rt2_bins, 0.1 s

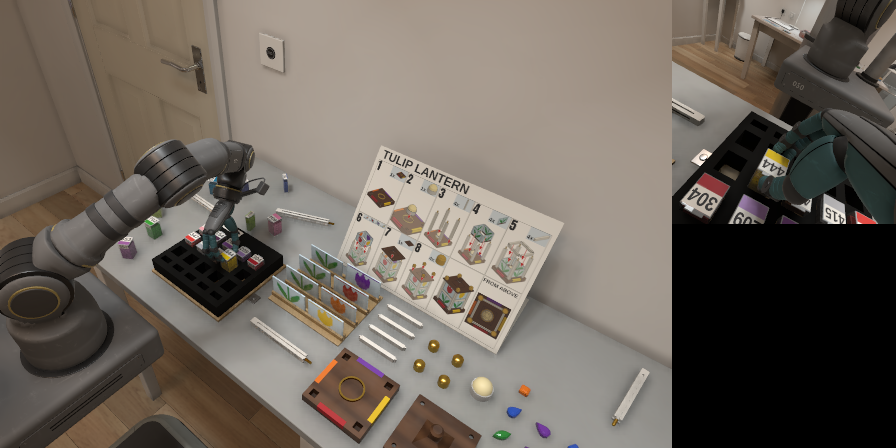R 405 -21 883, -6 -35 -93, -100 6 4, 28, tips 14 19 104, 18 59 106, 4 59 105. Base. Camera -56 -651 1627, 61 45 -65, 62 -78 5

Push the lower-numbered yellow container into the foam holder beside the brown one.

0 132 127 129 142 123 128 136 128 126 128 128 131 128 128 131 128 128 128 128
